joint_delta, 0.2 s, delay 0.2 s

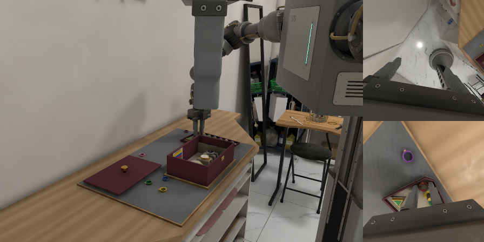R joints 77 70 -124 93 -44 -7 -17, 369 -545 30, 0 0 -100, -77 -64 0, 27. L joints -9 136 8 108 -68 41 123, 396 511 492, 0 0 -100, 0 -100 0, 110. Torso joints 871. Base. Camera 408 815 552, 3 -95 -32, -100 -4 2

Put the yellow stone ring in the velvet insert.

R579522534603381477558500 L499500499498500500498500 B500500500
